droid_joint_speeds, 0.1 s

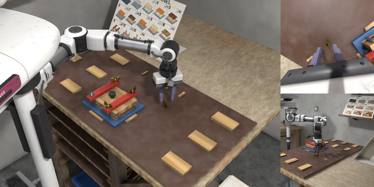R joints -6 90 91 91 -90 -89 58, 666 -356 938, -1 0 -100, -60 80 1, 37. Torso joints 690. Base. Camera -378 -644 1837, 72 28 -63, 36 -93 0

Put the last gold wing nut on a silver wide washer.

[0.01, -0.12, 0.08, -0.02, 0.12, 0.08, 0.00, 0.73, 0.000, 0.000, 0.000, 0.00]
